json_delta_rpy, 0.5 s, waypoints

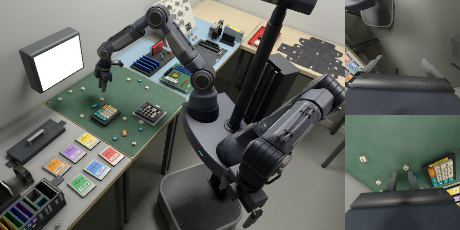R 472 -505 73, 16 3 -99, -13 99 1, 30. L 326 412 358, 0 0 -100, 0 100 0, 110. Base. Camera 708 623 1054, -37 -60 -71, -90 42 11

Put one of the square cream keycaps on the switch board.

{"right": {"position": {"x": 80.0, "y": -96.6, "z": -16.3}, "rotation": {"roll": 0.2, "pitch": -5.4, "yaw": 32.3}}, "left": {"position": {"x": 0.3, "y": -0.6, "z": 0.1}}, "base": {"forward": 0.1, "left": 0.0, "turn_left": 0.0}}
